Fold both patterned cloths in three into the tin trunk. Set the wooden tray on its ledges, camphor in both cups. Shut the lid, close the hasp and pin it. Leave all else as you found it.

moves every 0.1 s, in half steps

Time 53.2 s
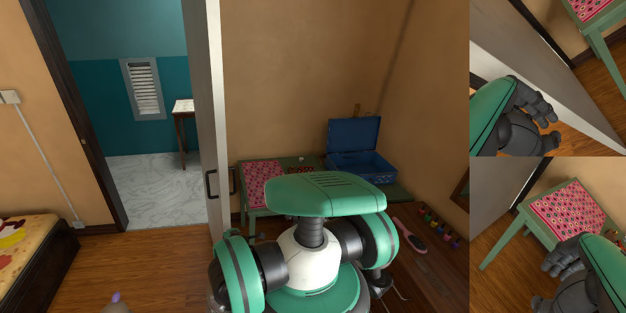C533 R565728452501600503464497593035t515522624i521572625m504572625r488572622l472575609e622720370 L496741427496600508523509403009t515466624i521442626m504442626r487441622l472439609e484723320

R553440540503514503500 L555484541518492509500i500502499m500502499e497506539
R539452530504510501500 L541478539522490511500t501491497i500506498m500503498e500504529
R528468519502508501500 L528470533528488512500t500499500i500501500m500501500e495502524
R521476514502506501500 L518464530531486515500t500494498i500502499m500501500e497500518
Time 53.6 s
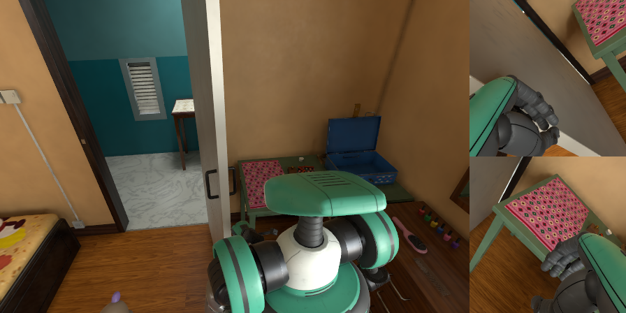C533 R573720457499600505470495595035t515522624i521572625m504572625r488572622l472575609e622720376 L503737434488597522529524407001t516461623i521446625m504444624r487442622l472440609e483724327

R517482513502504501500 L514464529533486516500t501490496i499505498m500502499e489500524
R515480513502504501500 L513462533533486516500t500502501i500497501m500499500e492500529
R515482513502504501500 L513464533533486516500m500498501e495500532
R515482513502504501500 L514464531531486515500e493498540
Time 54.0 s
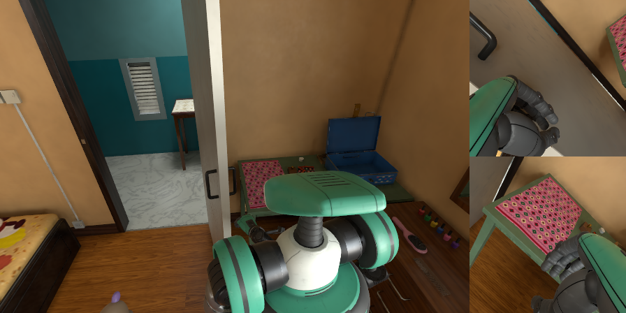C533 R576716460499600506473494596035t515522624i521572625m504572625r488572622l472575609e622719378 L505729442474587542534549419003t515461623i521444625m504444625r487442622l472440609e482724333

R517482513502504501500 L514464531531486515500e498498541
R518482511500506500500 L513464533533486516500e510500538
R516482511500504500500 L515466534533486516500
R515482513502504501500 L514466531532486518500
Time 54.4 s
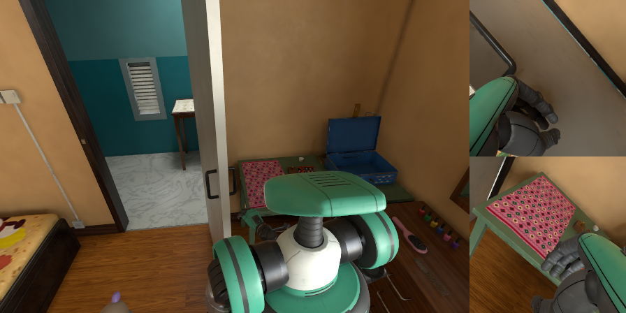C533 R580712463499600507476493597035t515522624i521572625m504572625r488572622l472575609e622719381 L508720450458569558534572439005t515463624i521443626m504443625r487442622l472440609e483724341

R517482513502504501500 L513466533530486517500
R518482511502504501500 L513466533531486515500
R516482511502504501500 L511466534531486515500
R514484510500504500500 L503470538529486515500
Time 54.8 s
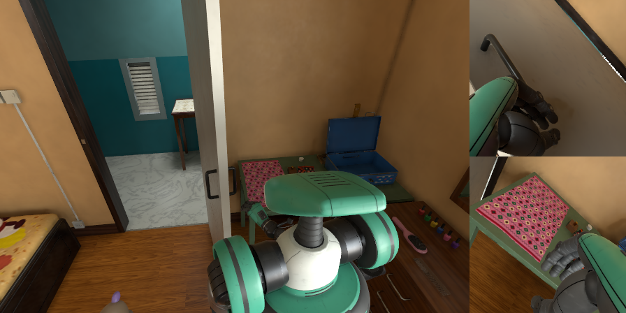C533 R583708465498600508479492597035t515522624i521572625m504572625r488572622l472575609e623718384 L510712457444550566530587460005t515463624i521443626m504443625r487442622l472440609e488723350

R510488509 L484478547520492510500
R507492506500502500500 L465488554511496505500
L449496554
L442498548
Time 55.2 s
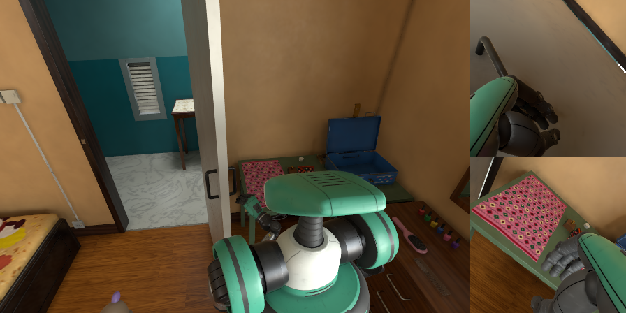C533 R584707466498600508481492598035t515522624i521572625m504572625r488572622l472575609e623718386 L502710468440542568528591468005t515463624i521443626m504443625r487442622l472440609e488720358

L445500526500500500500
L451498504500498500500
L455500489
L456498485501498498500
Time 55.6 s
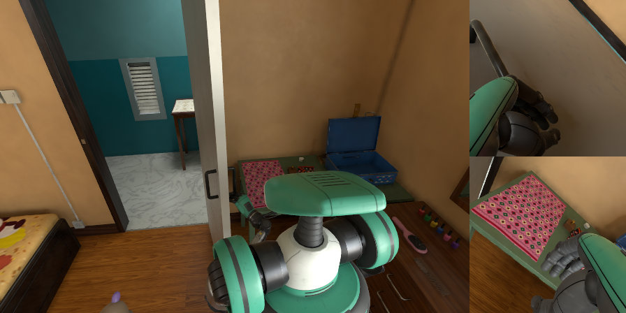C533 R585707466498600508481492598035t515522624i521572625m504572625r488572622l472575609e623718386 L493710469439543567528590468005t515463624i521443626m504444625r487442622l472440609e483720358

L444498484501496498500e464500481
L442496483499496498500m499498500
L460496488499496498500
Lm500497501
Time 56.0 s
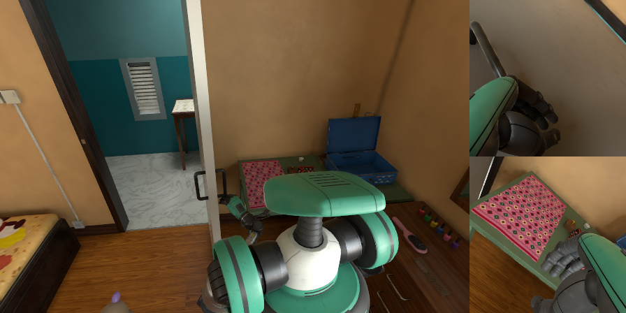C533 R584707466499600508480492598035t515522624i521572625m504572625r488572622l472575609e623718386 L483710467438543565530590468006t515463624i521443626m504443625r487442622l472440609e477720354

hold
Lm501500500
Lm500501500
hold
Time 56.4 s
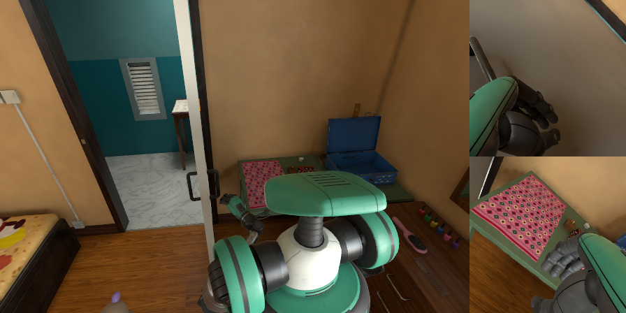C533 R584707466498600508481492598035t515522624i521572625m504572625r488572622l472575609e623718386 L484710467438544565530590468006t515463624i521443626m504443625r487442622l472440609e477720354

hold
hold
R498498499502500501500 L471502492498498499500
R499498498 L440502483498494499500
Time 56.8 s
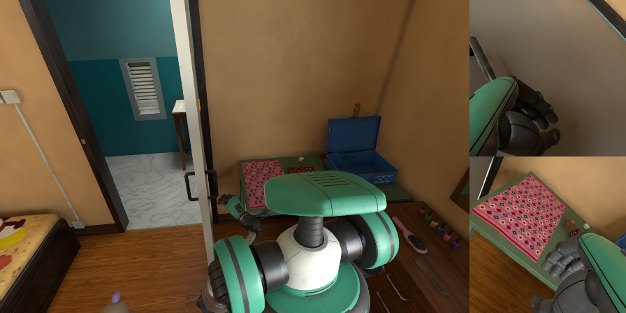C533 R584707466498600509481491598035t515522624i521572625m504572625r488572622l472575609e623718386 L480710466438544564531590468006t515463624i521443626m504443626r487442622l472440609e476720353

L418500480499492498500
L411498483499490498500
L405498483497488497500
R500498500 L390492483497486495500m499496501e454486480
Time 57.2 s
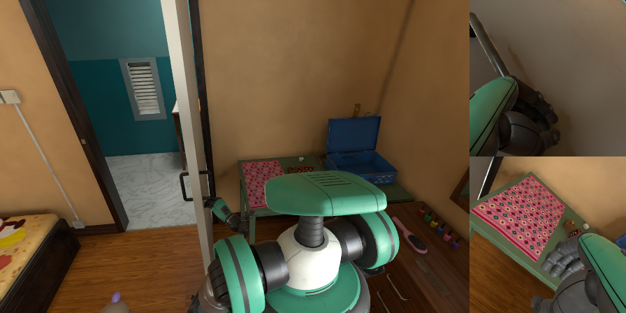C533 R585707466498600509481491598035t515522624i521572625m504572625r488572622l472575609e623718385 L462711462434546559534589468004t515463624i521443626m504447624r487442622l473440609e469719348

L384492485497488495500m499495501
L386492490497488495500m500494501
L392490493497488495500m500493502
L397490497497488495500m500493502
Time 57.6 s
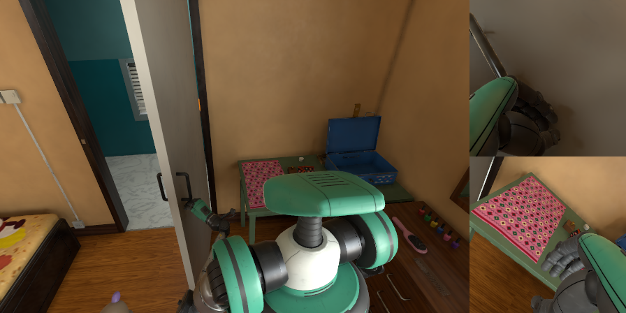C533 R584707466498600509480491598035t515522624i521572625m504572625r488572622l472575609e623718385 L441711460431549553539587470004t515464624i521443626m504445624r487442622l473440609e460716344

L396492499495488494500m500493502
L396496499495488494500e467482505
L393498502497488497500e468480511
L394500507497488497500e474480517
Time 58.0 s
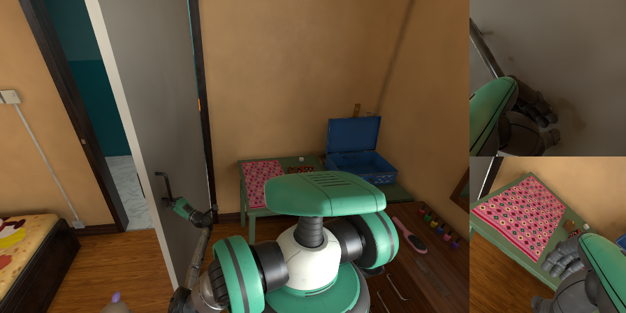C533 R584707466498600509481491598035t515522624i521572625m504572625r488572622l472575609e623718385 L416710460427552545544586472007t515464624i521443626m504440626r487442622l473440609e454712346

L393498510497488495500m499499500e479480523
L395498511497488495500e481478530
L396500515497488495500m499500500e483476537
L399500518497488495500
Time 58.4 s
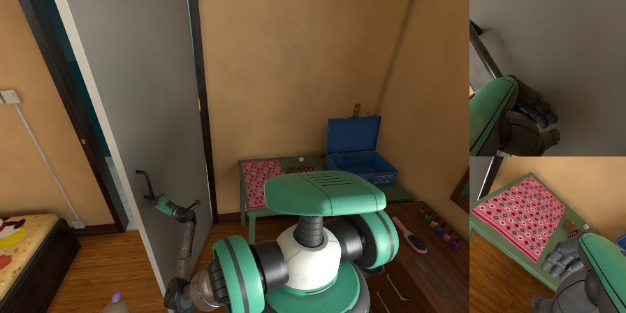C533 R584707466498600509481491598035t515522624i521572625m504572625r488572622l472575609e623718385 L394710463426555538549584474007t515463624i521443626m504441626r487442622l473440609e450708352

L410500517499490496500
L420500518499490496500m500500499
L430500517499492496500
L438500519499492498500m500501500
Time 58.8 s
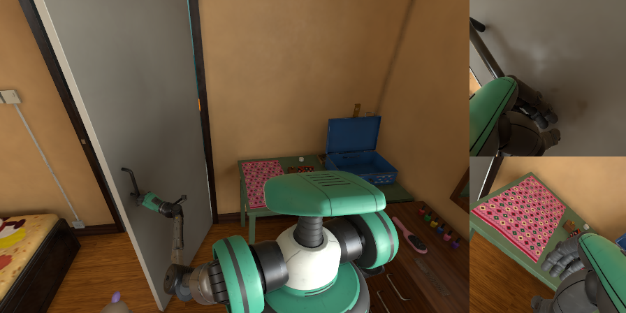C533 R584707466498600509481491598035t515522624i521572625m504572625r488572622l472575609e623718385 L378710467425558532553582477006t515463624i521443626m504442625r487442622l473440609e448702361

L445500517499494498500
L451500517499494498500
L460500515499496498500
L467500513499496498500m501499500
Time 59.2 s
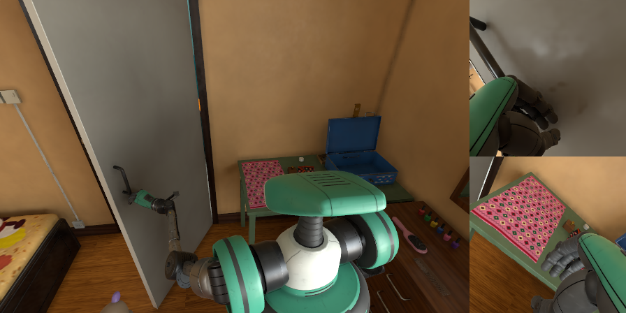C533 R584707466498600509481491598035t515522624i521572625m504572625r488572622l472575609e623718385 L368709470424559529555581479006t515463624i521443626m504443625r487442622l473440609e448696370

L471502512
L473502513500496500500m501500500
L473500513500496500500m500501500
L471498512499496498500
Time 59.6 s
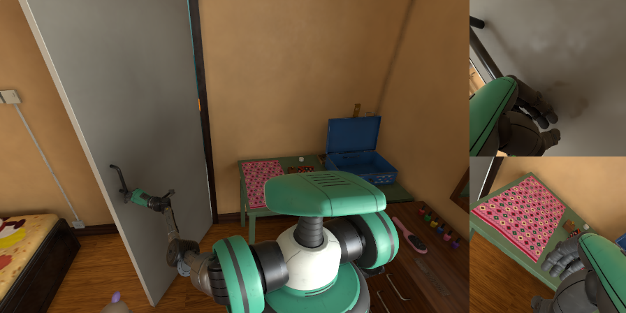C533 R584707466498600509481491598035t515522624i521572625m504572625r488572622l472575609e623718385 L362710473424559527556581480006t515463624i521443626m505442625r487442622l473440609e449689378

L476498510
L484498506500498500500m499499500
L491498504
hold
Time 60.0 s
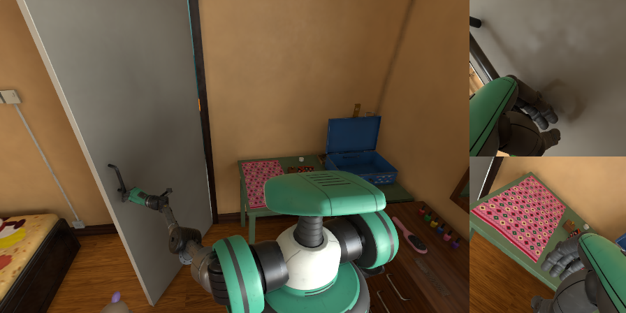C533 R584707466498600509481491598035t515522624i521572625m504572625r488572622l472575609e623718385 L358710474424560525557580481006t515464624i521443626m504443625r487442622l473440609e451681385

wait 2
Lm500499501
hold
R501498496
Lr501500499
R501498498
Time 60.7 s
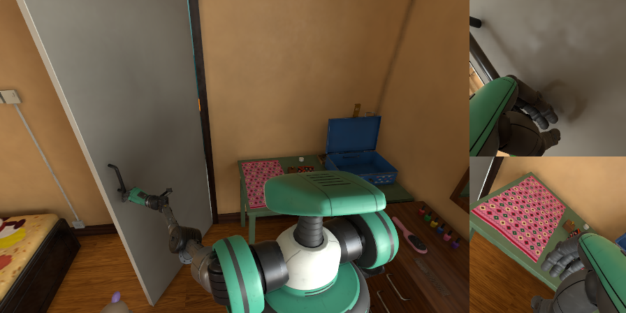C533 R584707466498600509481491598035t515522624i521572625m504572625r488572622l472575609e623718385 L358710474424560525557580481006t515464624i521443626m504443626r487442622l473440609e451681385

hold
Lm500499500
L502498499t500503500i500498500m500496500r500496501l500497500
L521498492t500508500i500492500m500490499r500490501l500492500
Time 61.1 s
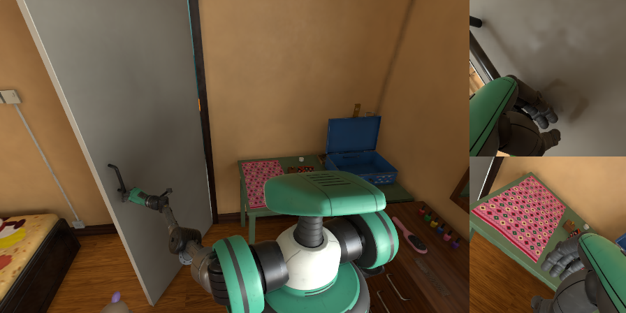C533 R584707466498600509481491598035t515522624i521572625m504572625r488572622l472575609e623718385 L359710474424560525557580481009t515465624i521441626m504441625r488441621l473438609e451681385

L542496483500502500500t500513500i500487500m500483499r500483500l500488500
L567496471500506500500t500512500i500488500m500486499r500485499l500490500
L585498464502506501500t500507500i500493500m500492500r500494500l500493500
L599500462500508500500m500500501r499500501
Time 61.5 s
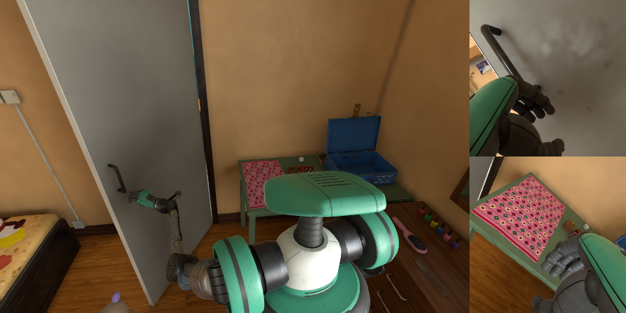C533 R584707466498600509480491598035t515522624i521572625m504572625r488572622l472575609e623718385 L371709469425560528556580480035t515477624i521429626m504425624r488425621l473427609e449698370

R498498501 L600498463498510499500m500503501e502552421
R491496502502498501500 L593494460493516494500r500502500e494538421
R483492501502494501500 L586490463487520488500e489524424
R479490500502494501500 L580486461482524484500
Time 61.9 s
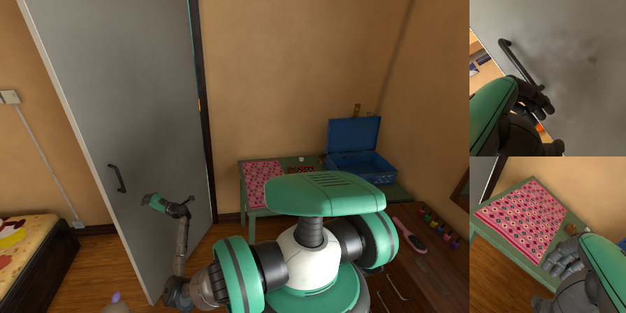C533 R582706466498600510478490597035t515522624i521572625m504572625r488572622l472575609e622718386 L393708460432565533557576468035t515478624i521428626m504428625r488428622l473425609e448706353

R477488502502494501500 L578484462480528482500
R477490502502494501500 L575486464480528482500
R477490502500492500500 L575484464480528482500
R478490504502492501500 L577484464479528479500
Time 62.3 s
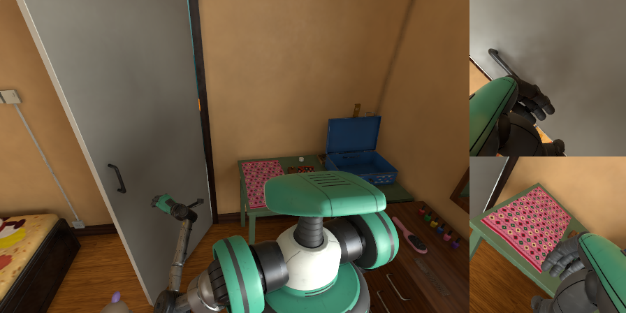C533 R577704466497599510474490596035t515522624i521572625m504572625r488572622l472575609e621717390 L408705453445576535557565449035t515478624i521428626m504428625r488428622l473425609e445706341

R478488504502494501500 L577484464479530479500e473480463
R477488502501494502500 L577484464478530481500e474476469
R477488502501494502500 L577484464478528481500e476478474
R476490503502492501500 L577484464479528479500
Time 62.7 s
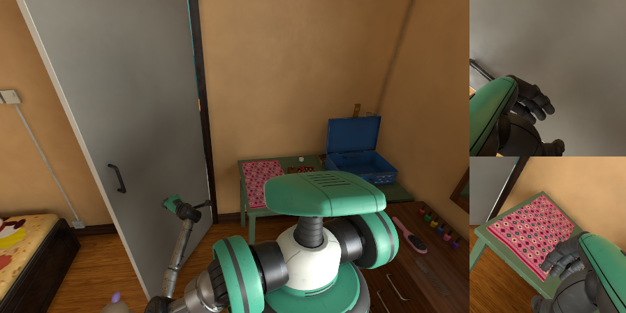C533 R572701467496599511469488594035t515522624i521572625m504572625r488572622l472575609e619717393 L427702445465588532551546427035t515478624i521428626m504428625r488428622l473425609e440702334

R476490503502492501500 L577486466479528479500
R477490502502494501500 L577484466479528479500
R477490502502494501500 L577484466479530479500
R479490502502494501500 L575484465478530481500
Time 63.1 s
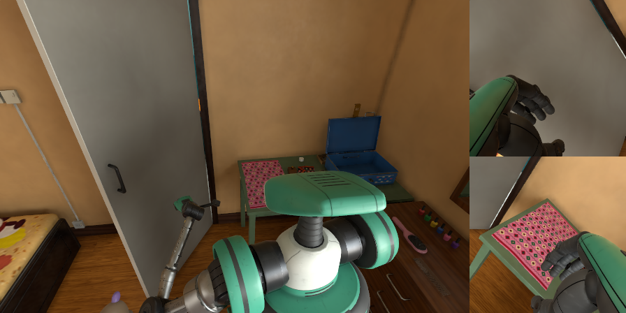C533 R567699468495599512465487593035t515522624i521572625m504572625r488572622l472575609e617716397 L443699437483596524538528412035t515478624i521428626m504428625r488428622l473425609e437700332

R477488502502492501500 L574486467478528481500
R480490503 L564486473482522482500
R487492502500496500500 L547490480487518486500
R491498502 L526494489492510491500
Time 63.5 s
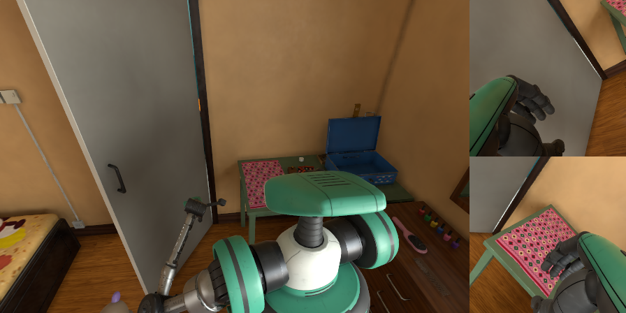C533 R563698468495599512461486591035t515522624i521572625m504572625r488572622l472575609e615715400 L456697431496599514527515405035t515478624i521428626m504428625r488428622l473425609e436699334

hold
R500498500
hold
hold
hold
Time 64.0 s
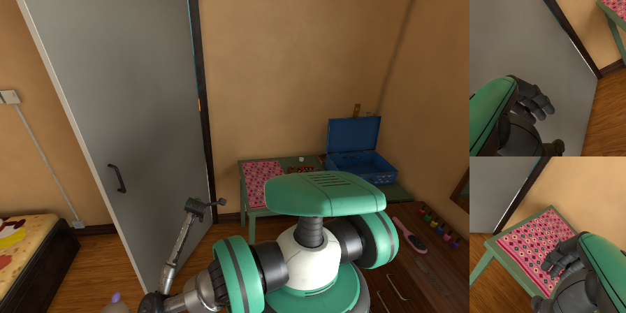C533 R563698468495599512461486591035t515522624i521572625m504572625r488572622l472575609e615715400 L456697431497599513526514405035t515478624i521428626m504428625r488428622l473425609e436698335

R500500500 L501498502
hold
hold
hold
R500502500 L500502500
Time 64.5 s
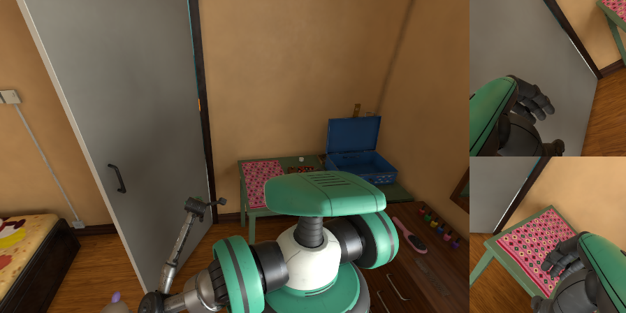C533 R563698468495599513461486591035t515522624i521572625m504572625r488572622l472575609e615715400 L457697431497599513526514405035t515478624i521428626m504428625r488428622l473425609e436698336

R500512500e504510501 L500510500e498508499
R499526502e507524504 L500526500e496524501
R499540502e508538507 L500540500498500499500e497540503
R499548502e510544503 L499550502e498548501
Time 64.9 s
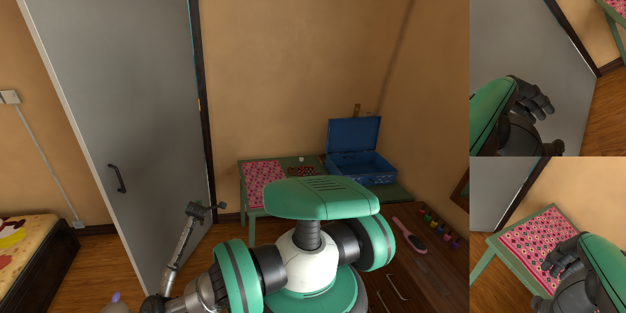C533 R563704469495599512461486591035t515522624i521572625m504572625r488572622l472575609e616720400 L457703431497599513527513404035t515478624i521428626m504428625r488428622l473425609e436703335

R499554502e509548498 L499554502e499550498
R500550500e508546502 L500550500e498548499
R502544499e504544507 L500544500e497546503
R502540501498500499500e504544509 L500540500e494546505
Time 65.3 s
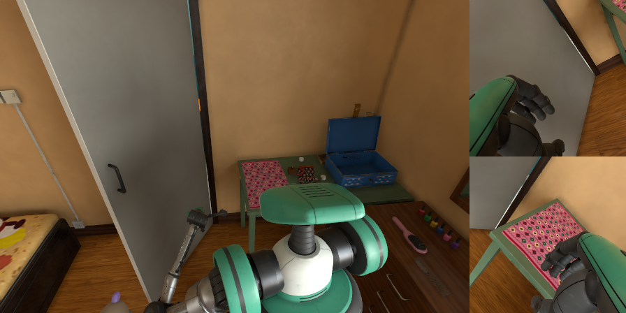C533 R563715469495599512461487591035t515522624i521572625m504572625r488572622l472575609e618729400 L456714432497599513526513404035t515478624i521428626m504428625r488428622l473425609e435713335

R500542500e502544509 L500542500e494546505
R500542500e502544509 L500542500e494546505
R500542500e504546509 L500542500e494546507
R500542500e504546509 L500540500e494548507
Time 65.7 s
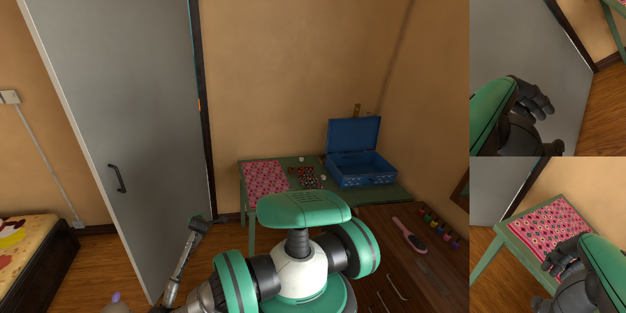C533 R563724469495599512461487591035t515522624i521572625m504572625r488572622l472575609e619739402 L456723432497599513527513404035t515478624i521428626m504428625r488428622l473425609e435723336

R500540500e504546509 L500540500e494548507
R500540500e504546509 L500540500e494546507
R500546500e504546509 L498538499e493544508
R499550502496500499500e499550512 L498540501498500499500e492546512
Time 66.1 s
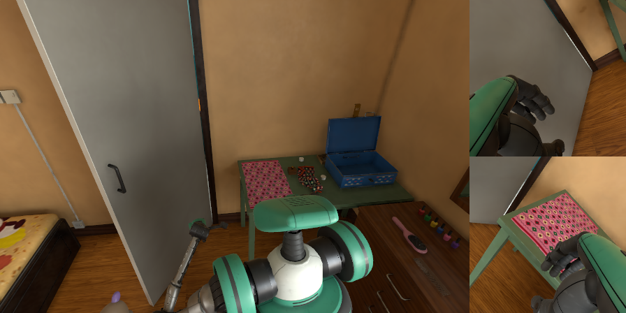C533 R563734469495599511461488591035t515522624i521572625m504572625r488572622l472575609e619749404 L456732432497599513527513404035t515478624i521428626m504428625r488428622l473425609e433732338

R499542504e494546519 L499536504496500499500e491544518
R499522504e496526513 L499522504e494526513
hold
hold
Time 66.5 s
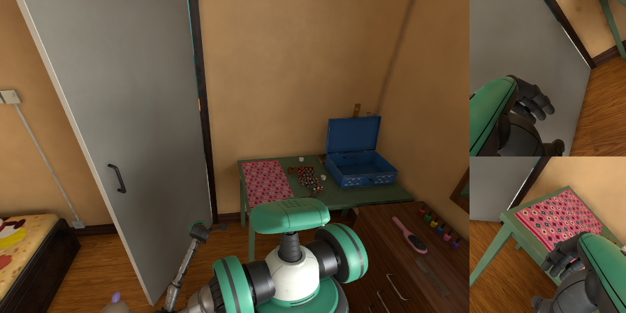C533 R563737470495599510461489591035t515522624i521572625m504572625r488572622l472575609e619755407 L456735432497599511527512404035t515478624i521428626m504428625r488428622l473425609e432738340

hold
hold
R484506512 L496506520500502500500
R467508526 L491508539
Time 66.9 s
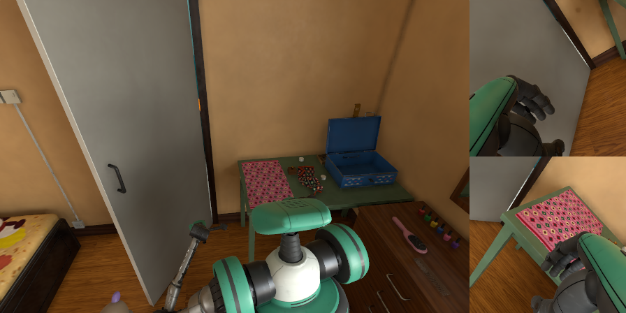C533 R562738470495599510461489591035t515522624i521572625m504572625r488572622l472575609e618754407 L456736433497599511526512404035t515478624i521428626m504428625r488428622l473425609e432738341

R445510544498500499500 L486512563498504499500
R429512557 L483516578498506499500
R421514564500498500500 L480518590
R418514566500498500500 L479518592500504500500
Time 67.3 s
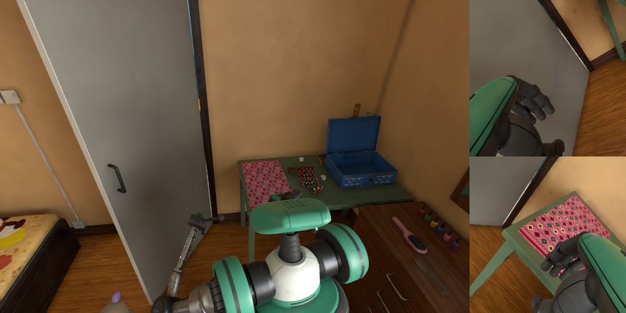C533 R547741483496600509460491591035t515522624i521572625m504572625r488572622l472575609e610752417 L452739451498600510523510403035t515478624i521428626m504428625r488428622l473425609e433738353

R419512564 L481516592500506500500
R419512564 L481516592500506500500
R421514564 L479516592502506499500
R421514564502498501500 L479516592502506499500
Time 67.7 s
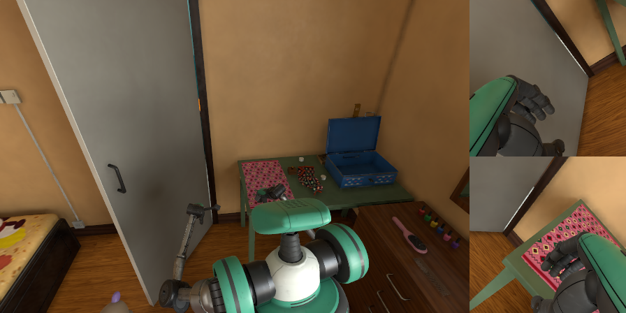C533 R530743496496600508460491591035t515522624i521572625m504572625r488572622l472575609e597748427 L448742470499600509519509402035t515478624i521428626m504428625r488428622l473425609e436737367

R419512564 L480516590502504501500
R419512564500500500500e452456544 L482516591502504501500
R419514564500500500500e462444551 L482516591502506501500
R425514564e470436552 L481516588
